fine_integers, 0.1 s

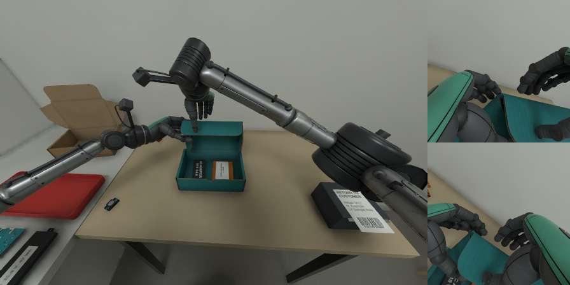R 568 54 216, 9 0 -100, 100 0 9, 51, tips 16 14 124, 21 79 126, 4 79 125, -13 80 122, -27 82 110. L 580 83 170, 5 -94 -34, -100 -5 1, 75, tips 15 1 124, 21 -89 125, 4 -90 125, -12 -90 122, -28 -100 105. Base. Head 0 29. Camera 171 0 454, 77 0 -63, 0 -100 0
56763,5408,21608,21804,21751,941,5062,1564,1357,12427,2113,7923,12578,436,7916,12533,-1264,7989,12169,-2712,8214,10963,58046,8254,17029,15056,-14259,10496,7483,1475,54,12428,2086,-8906,12512,401,-8951,12535,-1236,-8996,12171,-2827,-10023,10459,0,0,0,-15,5009

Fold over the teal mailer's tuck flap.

56867,5451,21456,21782,21743,959,5226,1471,1175,12427,2110,7938,12579,440,7909,12532,-1261,8004,12171,-2715,8215,10964,58214,8379,16920,15084,-14249,10493,6006,1174,-422,12458,2082,-8925,12510,374,-8933,12474,-1231,-9026,12153,-2727,-9723,10659,2,8,1,-23,5009
